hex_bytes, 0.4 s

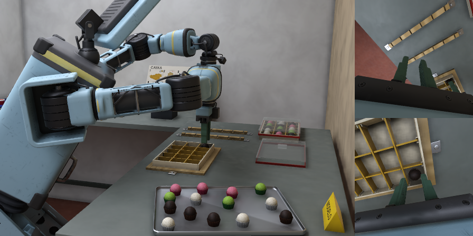R 104 405 1501, 0 100 0, 29 0 96, 32. L 127 287 1769, 0 100 0, 48 0 -88, 25. Base. Camera 458, 0 22 98, 100 -1 0

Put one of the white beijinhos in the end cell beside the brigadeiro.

75D4D56C07F6801AF4AED800800800800800800C53800800800
